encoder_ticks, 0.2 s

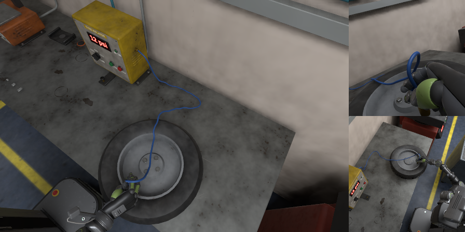R joints 128 138 67 113 -76 -40 30, 412 -443 144, 68 59 -44, 69 -72 10, 0, tips 10 53 109, 24 64 112, 3 68 114, -12 46 56, -25 45 51. Torso joints 731. Camera 396 -652 817, 41 28 -87, 56 -83 0
3510,3617,2806,3332,1184,1597,2388,0,10,53,109,24,64,112,3,68,114,-12,46,56,-25,45,51,731

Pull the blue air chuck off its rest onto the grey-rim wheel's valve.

3510,3616,2808,3332,1185,1596,2390,0,15,45,109,25,75,113,6,69,112,-12,47,60,-25,44,54,731
